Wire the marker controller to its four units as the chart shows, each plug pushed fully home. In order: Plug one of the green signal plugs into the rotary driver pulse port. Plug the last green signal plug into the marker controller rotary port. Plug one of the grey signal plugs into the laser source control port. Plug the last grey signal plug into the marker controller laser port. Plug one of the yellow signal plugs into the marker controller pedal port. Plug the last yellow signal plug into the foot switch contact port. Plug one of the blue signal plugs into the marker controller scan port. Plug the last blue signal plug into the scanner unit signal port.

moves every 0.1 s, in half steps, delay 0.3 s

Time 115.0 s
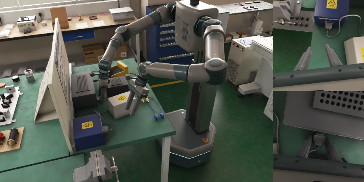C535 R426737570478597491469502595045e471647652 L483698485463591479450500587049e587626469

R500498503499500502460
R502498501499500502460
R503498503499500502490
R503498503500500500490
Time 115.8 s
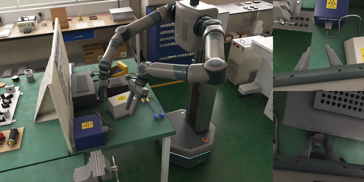C535 R426737570477597492469500595038e471646652 L483698485463591479450500587049e587626469

hold
R505484507498502506500
R505468512497504513500
R502454523493506520500
R496452531493506523500
R493458542493506523500
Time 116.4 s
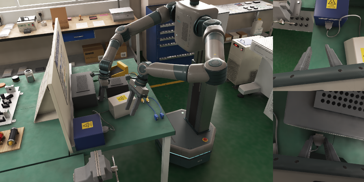C535 R426736570475597492469500595038e471646652 L483698485463591479450500587049e587626469

R490464545494504522500
R490468545494504519500
R491474540496502517500
R495482530
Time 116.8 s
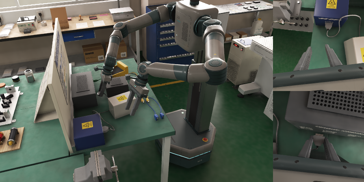C535 R426729575462592489473500596038e468642662 L483698485463591479450500587049e587626469

R498490517499500507500
hold
hold
R502498501
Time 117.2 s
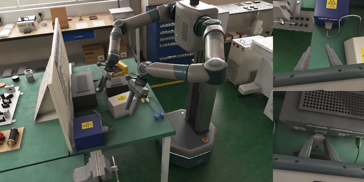C535 R424725581454588487474500596038e465640670 L483698485463591479450500587049e587626469

hold
hold
hold
R500498503
hold
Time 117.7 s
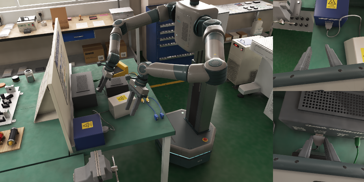C535 R424725581453588487474500596038e465640671 L483698485463591479450500587049e587626469

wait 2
R499506504502500489500
R496516505504500480500
R493522505507500474500
R490520502505500476500
R486512498
R481502497
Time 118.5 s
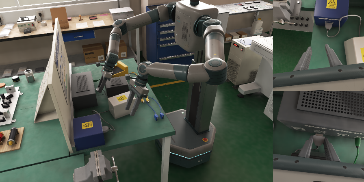C535 R423726581458590489474500597038e465640670 L483698485463591479450500587049e587626469

R479498497
R476496497500500500500
R469496496
R464498495 L499500502
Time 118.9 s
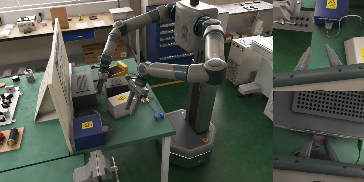C535 R421729581468594491474500597038e466641666 L483698485463591479450500587049e587626469

R466498494
hold
hold
hold
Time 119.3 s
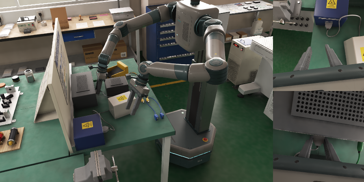C535 R420729580470595492474500596038e467642663 L484697485463590478450500587049e587626469

hold
hold
R482496500
R490496502e496492505
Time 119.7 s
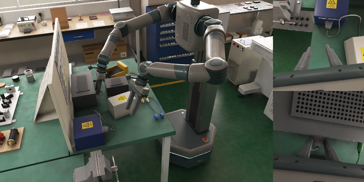C535 R419729580471595492474500596038e467642662 L484697485463590479450500587049e587626469

R497496503
R505496504
hold
hold
hold
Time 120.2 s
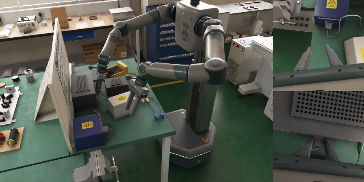C535 R419729580470595492474500596038e467641663 L483698485463591479450500587049e587626469

hold
hold
hold
R505496504499500502511
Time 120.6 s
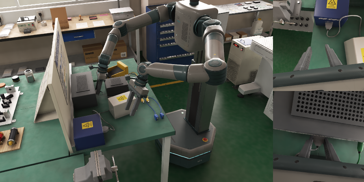C535 R419729580468594491474500596038e466640664 L483698485463591479450500587049e587626469

hold
hold
hold
hold
hold
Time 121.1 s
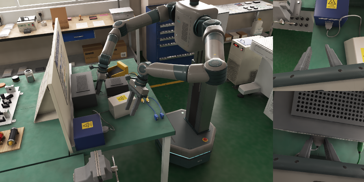C535 R419729580468594491474501596038e466640665 L483698485463591479450500587049e587626469

hold
hold
R502488501
R506468502
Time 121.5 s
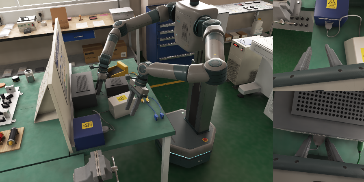C535 R420729580468594491474501596049e466640665 L483698485463591479450500587049e587626469

R510440504500492500500
R516416506500480500500
R523402504500468500500
R530402502500460500500
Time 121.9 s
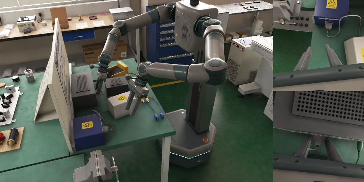C535 R420728580468594491474501596049e466639665 L483698485463591479450500587049e587626469

R543416500500456500497
R556438496500454500500
R573462492498454499496
R587480491498454499500
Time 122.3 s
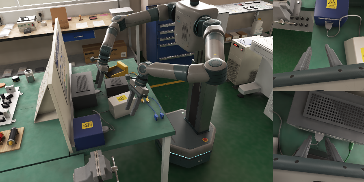C535 R423713581469594486460500591049e463631672 L483698485463591479450500587049e587626469

R597494489498454499497
R600498489500454500500e499498513
R603502489500454500497e499498510
R603502489500454500500e500498500
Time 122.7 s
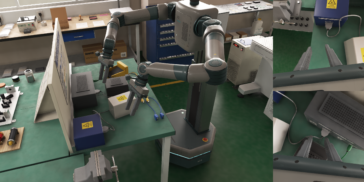C535 R432705580473594479440500580043e462626678 L483698485463591479450500587049e587626469

R603502489500454497496
R603502489500454497500
R604502490498454499500
R604502490498452499500
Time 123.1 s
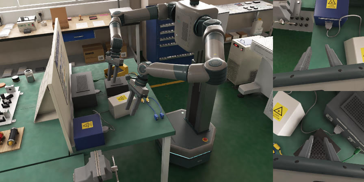C535 R451705577480594472419500558037e462626680 L483698485463591479450500587049e587626469

R604502490498452499497
R604502490498454499500e500500484
R604502490500454500500
R603500492500454500500
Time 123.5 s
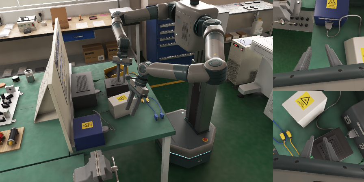C535 R468706575488594467406500534033e462627680 L483698485463591479450500587049e587626469

R599506490500454500500
R590518491498454499500
R572540491498454499500
R546568490498458499500
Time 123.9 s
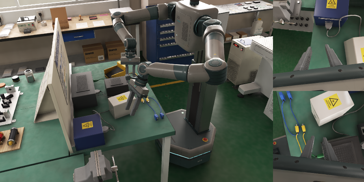C535 R485706573497594465400500508030e462627677 L483698485463591479450500587049e587626469

R525578487500468500500e510546474
R512574489500482500500e510542477
R505550491
R504528498
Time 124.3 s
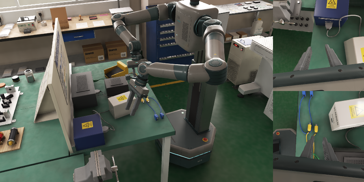C535 R498712571507593465402500481030e463631673 L483698485463591479450500587049e587626469

hold
hold
hold
hold
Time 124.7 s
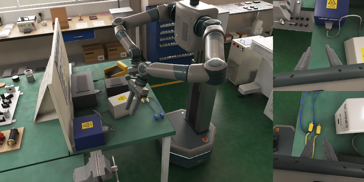C535 R499723569510594466404501473030e465636670 L483698485463591479450500587049e587626469

R506506487500500500497
R512518471
R520530453500502500500
R520540446
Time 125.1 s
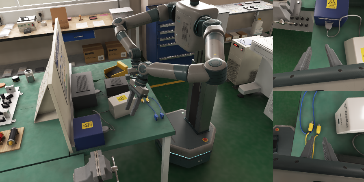C535 R499723570510593466404500473030e465637670 L483698485463591479450500587049e587626469

R518544455499502502500
R512546468
R508542485
R504536495
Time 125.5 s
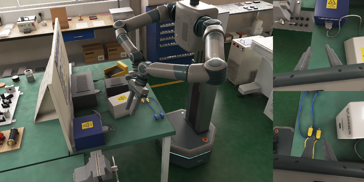C535 R501727563510594466403501474027e467641663 L483698485463591479450500587049e587626469

R502524501
hold
hold
hold
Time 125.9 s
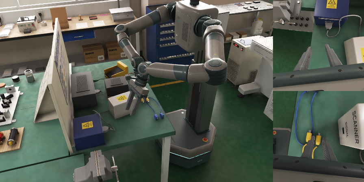C535 R503735559509593466403500474027e469646659 L483698485463591479450500587049e587626469

hold
R500502503500500500472
hold
hold
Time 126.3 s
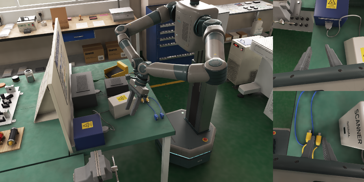C535 R503736559509593465403500474027e470647659 L483698485463591479450500587049e587626469

hold
hold
hold
hold
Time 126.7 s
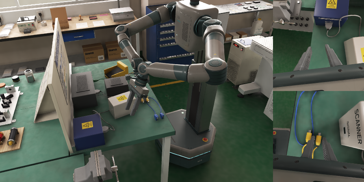C535 R503736559510593466403501474027e470647659 L483698485463591479450500587049e587626469

hold
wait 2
R500480506500502500500
R501456511500504500500e489470506
R502422525500508500500e481448518
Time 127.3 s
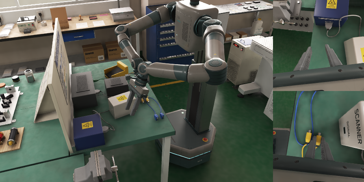C535 R503736559510593465403500474016e470647659 L483698485463591479450500587049e587626469

R503398540500512500500
R506384553500516500500
R508378560500516500500
R506380566500518500500
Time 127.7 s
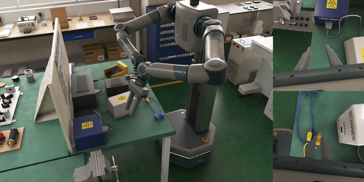C535 R503729561508593465403500477016e468644660 L483698485463591479450500587049e587626469

R501384572501522498500e483422556
R494392583501526498500
R488402593501528498500
R480416605501532498500
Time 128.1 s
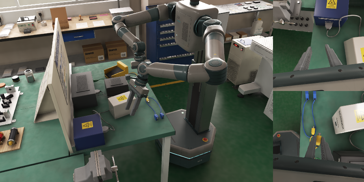C535 R503711569505593464401500485016e464632669 L483698485463591479450500587049e587626469

R469428614501534498500
R461440620503538500500e505456616
R454448619503540500500e511460618
R438460611502542501500e516470618
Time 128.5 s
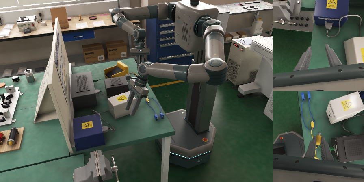C535 R501693585499593464400500504016e462621682 L483698485463591479450500587049e587626469

R421472596500544500500e522480612
R400490572501546498500
R387506547501546498500
R375520521502544501500
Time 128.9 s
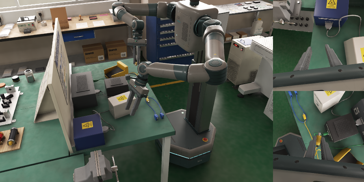C535 R494685602492593465403500524016e463614702 L483698485463591479450500587049e587626469

R370530503502542501500e500518500
R368534496500540503500e496518489
R368536493500540503500e494518479
R369536492500540503500
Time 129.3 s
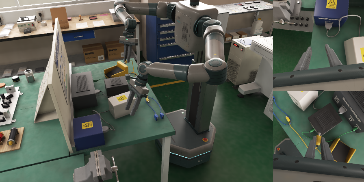C535 R473686611483594469414501551016e466614714 L483698485463591478450500587049e587627469

R369538489500540503500
R373542482499540502500
R377548477499540502500
R387560471500540503500e488536423
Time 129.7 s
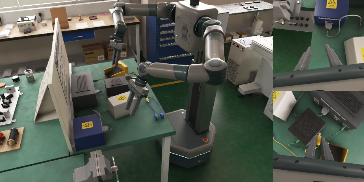C535 R450692610476594475428501569016e465617712 L483698485463591478450500587049e587627469

R400574471500542503500e490542417
R422592477500544503500
R447606485500544503500
R467606492500538503500
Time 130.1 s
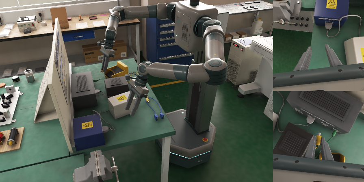C535 R430701606472594481446501584016e463623703 L483698485463591478450501587049e587627469

R479598497500530503500
R487580499500520503500
R493562499499510502500
R497538500
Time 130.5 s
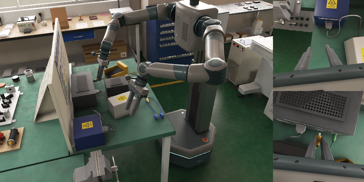C535 R420718603468594489468500595016e463632692 L483698485463591479450500587049e587626469

hold
hold
hold
hold
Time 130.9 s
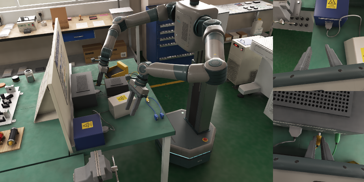C535 R418727602466594491474500597016e464639687 L483698485463591479450500587049e587626469

R502498501
R500500500
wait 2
R493498499
R486498498
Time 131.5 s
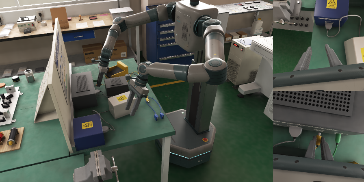C535 R418728602466594491474500596016e464640687 L483698485463591479450500587049e587626469

R479498497
R477498496
R474496496
R473498495
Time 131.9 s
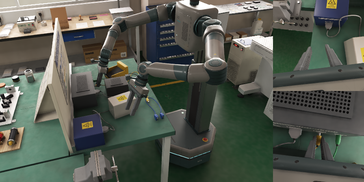C535 R417729602466594491474500596016e464640686 L483698485463591479450500587049e587626469

R476498495
hold
R486498498
hold
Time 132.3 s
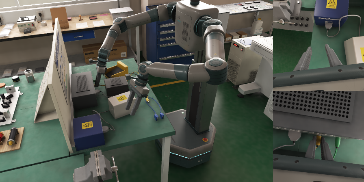C535 R415728601468594491474500596016e464640684 L484698485463590479450500587049e587626469

hold
R496498502
R506498502
R507498504e499496507
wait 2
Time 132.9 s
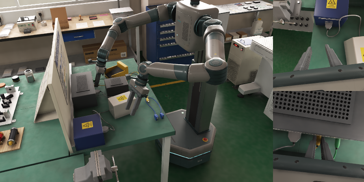C535 R414728601468594492474500597016e464640683 L484698485463591479450500587049e587626469

hold
hold
hold
R506498502500500500512
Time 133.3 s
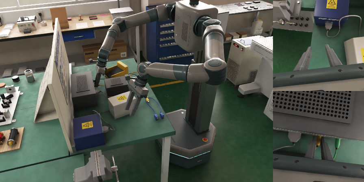C535 R414728601466594491474500596016e464640685 L483698485463591479450500587049e587626469

hold
hold
hold
R503486503
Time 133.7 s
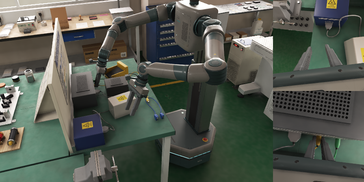C535 R415728601466594491474500596028e464640685 L483698485463591479450500587049e587626469

R507466504
R512434505500492500500
R519406506500480500500
R528392501499468502500
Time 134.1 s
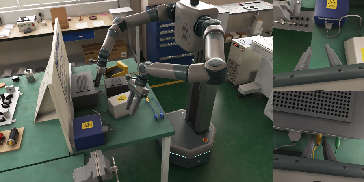C535 R415728601466594491474500596028e464639685 L483698485463591479450500587049e587626469

R545394494497460500500
R567416487497454500500e497454537
R589448477498452499500e499468528
R610476468498450499500e499484513
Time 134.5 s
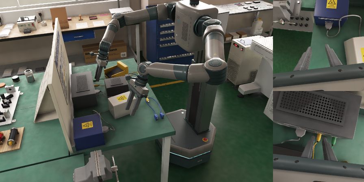C535 R418713601467593486463500593028e463632690 L483698485463591479450500587049e587626469

R621494462498452499500
R628500460497452500500
R629502459497450500500
R631504460497450500500
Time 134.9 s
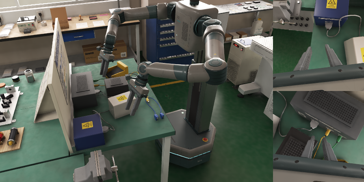C535 R431704598471593478441501581028e462626696 L483698485463591479450500587049e587626469

R631504460497450500500e498506477
R631504463498452499500
R629502461499452502500
R629502461500452500500
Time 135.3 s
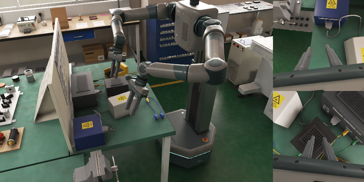C535 R454705590479593469419501558028e462627695 L483698485463591479450500587049e587626469

R631502463497450500500e501510450
R631502463498450499500e499506449
R631502463497450500500e501506445
R628506463497450500500e504510435
